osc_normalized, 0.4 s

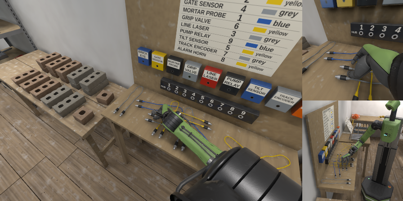R 500 -345 868, 51 24 -83, 48 -87 5, 15, tips 15 26 124, 16 68 125, 6 44 74, -10 40 67. Base. Head -34 46. Camera 117 -46 1483, 58 -39 -72, -56 -83 0

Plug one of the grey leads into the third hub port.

[0.170, -0.004, -0.112, 0.018, 0.008, 0.009, 0.68, 0.000, 0.000, 0.000, 0.000, 0.000, 0.000, 0.000, 0.000, 0.000, 0.000, 0.000, 0.000, 0.000, 0.000, 0.000, 0.000, 0.000]
